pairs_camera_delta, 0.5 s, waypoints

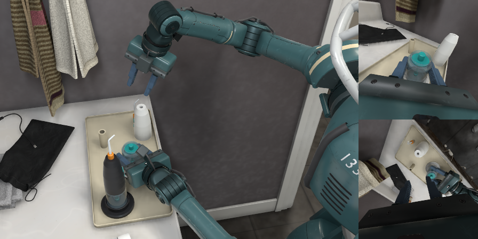R -100 -86 1178, -33 67 66, 86 50 -7, 39. L -131 90 1254, -54 -35 76, 83 -38 41, 51. Base. Camera 1012, 1 -70 -71

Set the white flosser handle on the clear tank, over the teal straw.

R: position x=-6 y=-5 z=+48 rotation rx=-9.9 ry=+35.7 rz=+21.8 grip=+17 | L: position x=+0 y=+1 z=+1 rotation rx=+0.0 ry=+0.1 rz=-0.2 grip=-6 | base forward=+0 left=+0 turn_left=+0.0
